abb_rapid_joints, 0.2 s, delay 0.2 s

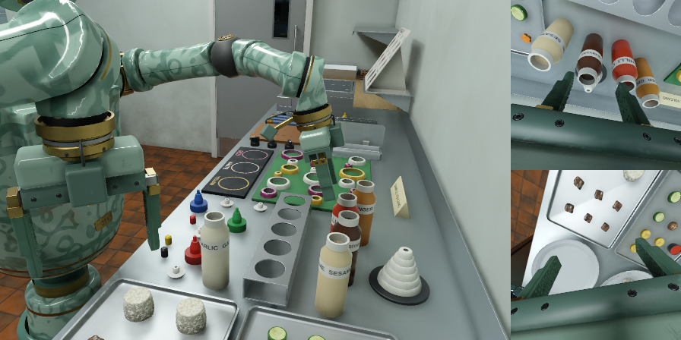R joints 122 68 -97 114 -119 127 -128, 404 -330 1138, 0 0 -100, 76 65 0, 110. L joints 109 6 -101 59 118 -92 83, 635 35 1082, 31 0 -95, -2 100 -1, 62. Torso joints 343. Base. Camera 655 -624 1387, -22 89 -39, 97 25 2
T_ROB_R: MoveAbsJ [122.3,67.5,-96.8,114.5,-119.0,126.9,-127.6], vmax, fine, tool0;
T_ROB_R: g_MoveTo 110.0;
T_ROB_L: MoveAbsJ [108.8,5.7,-101.1,59.2,117.9,-91.8,82.6], vmax, fine, tool0;
T_ROB_L: g_MoveTo 62.0;
Set_torso [342.9];
Set_base [0.0,0.0,0.0];

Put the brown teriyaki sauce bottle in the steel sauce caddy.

T_ROB_R: MoveAbsJ [122.3,67.6,-96.8,114.4,-118.9,126.9,-127.6], vmax, fine, tool0;
T_ROB_L: MoveAbsJ [105.8,0.4,-99.8,48.3,112.6,-87.6,75.3], vmax, fine, tool0;
Set_base [0.0,-0.1,0.0];
